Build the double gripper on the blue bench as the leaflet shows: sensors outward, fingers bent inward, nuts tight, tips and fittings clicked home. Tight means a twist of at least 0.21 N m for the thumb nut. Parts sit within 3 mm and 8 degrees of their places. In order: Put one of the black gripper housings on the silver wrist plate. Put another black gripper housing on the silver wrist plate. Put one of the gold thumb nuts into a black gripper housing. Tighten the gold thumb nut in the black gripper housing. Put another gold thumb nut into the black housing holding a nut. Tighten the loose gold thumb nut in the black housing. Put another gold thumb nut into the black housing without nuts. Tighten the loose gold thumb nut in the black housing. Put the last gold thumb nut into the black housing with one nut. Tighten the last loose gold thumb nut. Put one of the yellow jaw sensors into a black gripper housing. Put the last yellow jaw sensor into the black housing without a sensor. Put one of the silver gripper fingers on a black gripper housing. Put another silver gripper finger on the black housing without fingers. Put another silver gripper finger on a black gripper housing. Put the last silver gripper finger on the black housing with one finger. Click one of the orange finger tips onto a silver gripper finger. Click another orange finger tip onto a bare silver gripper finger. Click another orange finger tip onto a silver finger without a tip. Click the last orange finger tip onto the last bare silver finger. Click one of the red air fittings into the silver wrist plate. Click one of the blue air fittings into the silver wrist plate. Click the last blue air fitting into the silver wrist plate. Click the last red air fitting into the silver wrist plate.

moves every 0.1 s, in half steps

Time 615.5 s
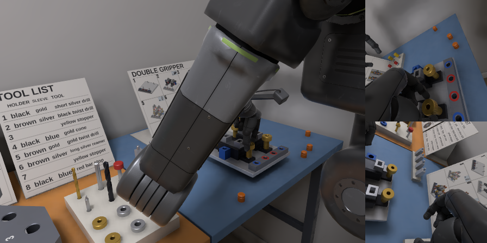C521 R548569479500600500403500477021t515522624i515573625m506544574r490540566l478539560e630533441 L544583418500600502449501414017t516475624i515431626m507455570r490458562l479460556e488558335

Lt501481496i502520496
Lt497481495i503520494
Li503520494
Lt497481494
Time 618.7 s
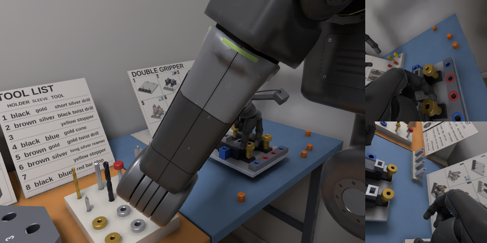C521 R548569479500600500403500477021t515522624i515573625m506544574r490540566l478539560e630533441 L544583417500600502449501414004t501468624i530442625m507455570r490458562l479460556e489558335

Lt497501500i504496501
Lt502504499i498493500
Lt510508500i491492500
Lt516508500i485493500
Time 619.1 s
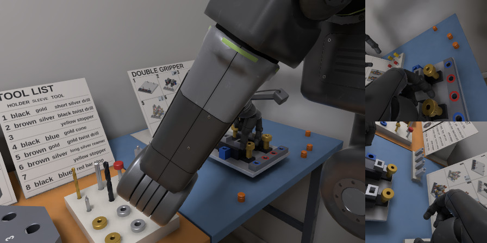C521 R548569479500600500403500477021t515522624i515573625m506544574r490540566l478539560e630533441 L544583418500600502449501414011t503471624i528435625m507455570r490458562l479460556e489558335

Lt515505500i486496500
Lt509497499i492504499
Lt504487497i499514497
Lt501480495i503520495
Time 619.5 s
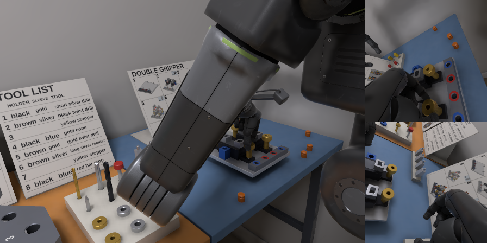C521 R548569479500600500403500477021t515522624i515573625m506544574r490540566l478539560e630533441 L544583418500600502449501414013t517473624i515435625m507455570r490458562l479460556e489558335

Lt496481495i503520495
Lt496481495i503519494
Lt497480495i504519494
Lt498479494i504520493
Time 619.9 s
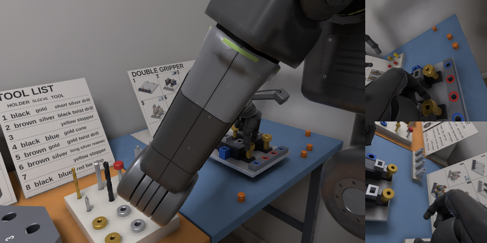C521 R548569479500600500403500477021t515522624i515573625m506544574r490540566l478539560e630533441 L544583417500600502449501414012t513472624i516436626m507455570r490458562l479460556e489558335

Lt499478494i504520493
Lt500477494i503520493
Lt501476495i502521493
Lt503476495
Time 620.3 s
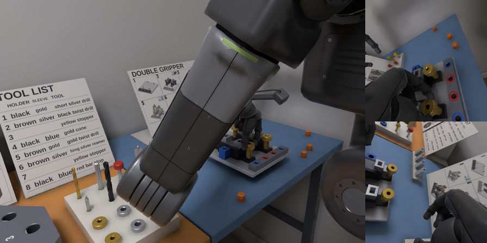C521 R548569479500600500403500477021t515522624i515573625m506544574r490540566l478539560e630533441 L544583417500600502449501414008t506470624i525439625m507455570r490458562l479460556e489558335

Li496520493
Lt497497500i502501500
Lt496500500i504498500
Lt496501500i505496500
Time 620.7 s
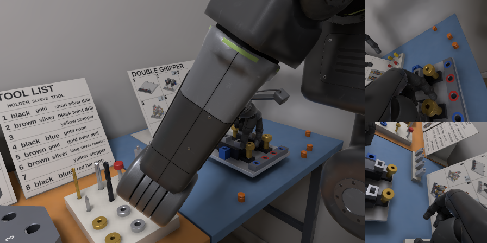C521 R548569479500600500403500477021t515522624i515573625m506544574r490540566l478539560e630533441 L544583417500600502449501414005t499468624i531440625m507455570r490458562l479460556e489558335

Lt500502500i501495500
Lt507506500i494493500
Lt514508500i487492500
Lt517507500i485494500
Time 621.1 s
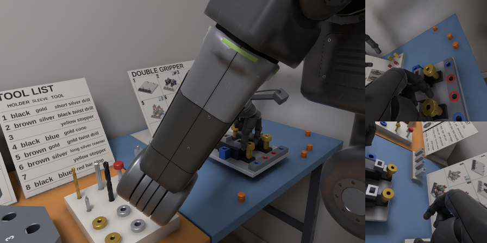C521 R548569479500600500403500477021t515522624i515573625m506544574r490540566l478539560e630533441 L544583418500600502449501414016t509474624i522431625m507455570r490458562l479460556e489558335

Lt512501499i490500500
Lt505491498i496510499
Lt501482496i501519496
Lt501479495i503520495
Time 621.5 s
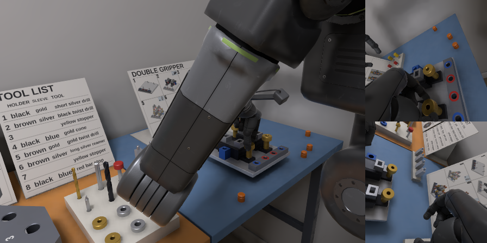C521 R548569479500600500403500477021t515522624i515573625m506544574r490540566l478539560e630533441 L544583418500600502449501414012t517472624i515435626m507455570r490458562l479460556e489558335

Lt496481495i503519494
Li504519494
L499500498t496480494i504520493
Lt498479494i504520493
